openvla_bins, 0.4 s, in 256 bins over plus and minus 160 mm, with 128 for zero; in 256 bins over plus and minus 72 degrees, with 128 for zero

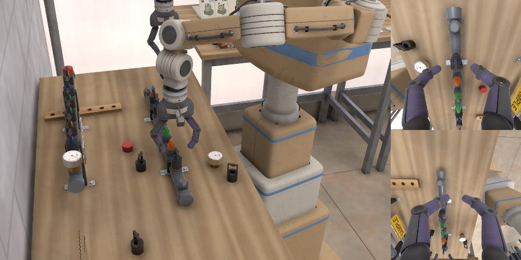R -98 -257 1555, 0 83 56, 97 -13 20, 24, tips 0 -21 146, 0 20 147. L -50 41 1237, 0 83 56, -97 13 -20, 59, tips 0 38 146, 0 -38 146. Base. Camera 840, 1 -83 -56

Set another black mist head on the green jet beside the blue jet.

128 128 128 128 128 128 49 128 128 128 128 128 128 160 112 117 128 107 114 119 128 128 128 128 128 128 128 128 128
